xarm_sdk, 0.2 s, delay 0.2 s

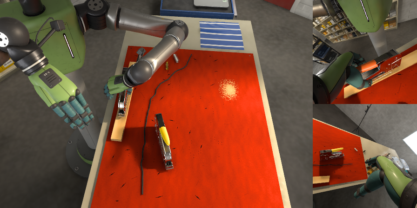R 538 0 368, 0 0 -100, 92 40 0, 96, tips 15 -12 123, 21 106 124, 4 106 125, -13 107 122, -28 104 102. L 352 182 113, -14 10 -98, 58 81 0, 52, tips 15 -13 125, 21 -80 125, 4 -80 125, -12 -81 122, -28 -83 109. Camera 952 27 893, -50 27 -82, 47 88 0
right.set_servo_cartesian([537.6, 0.3, 367.8, 180.0, 0.1, 113.5])
right.set_gripper_position(850)
right.move_thumb(14.9, -12.0, 123.1)
right.move_index(21.1, 105.6, 124.2)
right.move_middle(3.9, 106.3, 125.3)
right.move_ring(-12.6, 106.7, 121.6)
right.move_little(-28.2, 104.3, 102.2)
left.set_servo_cartesian([352.2, 181.7, 112.8, -179.7, -10.1, 144.3])
left.set_gripper_position(464)
left.move_thumb(14.7, -12.8, 124.7)
left.move_index(20.9, -80.4, 125.4)
left.move_middle(4.0, -80.1, 125.2)
left.move_ring(-12.3, -80.9, 121.8)
left.move_little(-27.5, -82.8, 109.0)

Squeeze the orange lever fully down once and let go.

right.set_servo_cartesian([537.6, 0.2, 367.8, 180.0, 0.0, 113.5])
left.set_servo_cartesian([355.8, 179.1, 112.1, -180.1, -14.2, 144.5])
left.set_gripper_position(466)
left.move_thumb(14.6, -12.9, 124.7)
left.move_index(20.9, -80.6, 125.4)
left.move_middle(4.0, -79.9, 125.2)
left.move_ring(-12.2, -81.1, 121.9)
left.move_little(-27.5, -82.6, 108.7)
